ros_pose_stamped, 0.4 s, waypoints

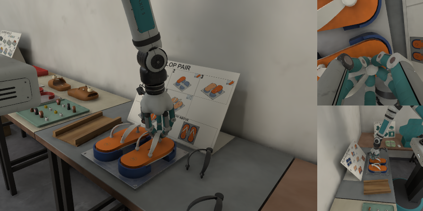R 537 -72 86, 17 1 -99, 37 -93 6, 16, tips 0 -15 147, 16 -6 147, 10 15 147, -9 12 147, -14 -5 147. Base. Camera -12 -563 459, 69 63 -36, 68 -73 3
pose: {position: {x: 0.5371, y: -0.0721, z: 0.0856}, orientation: {x: 0.978, y: 0.191, z: 0.084, w: 0.013}}
gripper: {position: 0.0159}
thumb: {thumb_x: 0.0000, thumb_y: -0.0149, thumb_z: 0.1470}
index: {index_x: 0.0162, index_y: -0.0055, index_z: 0.1471}
middle: {middle_x: 0.0095, middle_y: 0.0148, middle_z: 0.1470}
ring: {ring_x: -0.0091, ring_y: 0.0124, ring_z: 0.1471}
little: {little_x: -0.0140, little_y: -0.0047, little_z: 0.1469}
base: {forward: 0.0000, left: 0.0000, turn_left: 0.000}

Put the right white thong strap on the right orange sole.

pose: {position: {x: 0.5368, y: -0.0720, z: 0.0814}, orientation: {x: 0.978, y: 0.191, z: 0.084, w: 0.013}}
gripper: {position: 0.0034}
thumb: {thumb_x: 0.0000, thumb_y: -0.0154, thumb_z: 0.1465}
index: {index_x: 0.0163, index_y: -0.0056, index_z: 0.1471}
middle: {middle_x: 0.0096, middle_y: 0.0149, middle_z: 0.1470}
ring: {ring_x: -0.0091, ring_y: 0.0125, ring_z: 0.1471}
little: {little_x: -0.0141, little_y: -0.0047, little_z: 0.1469}
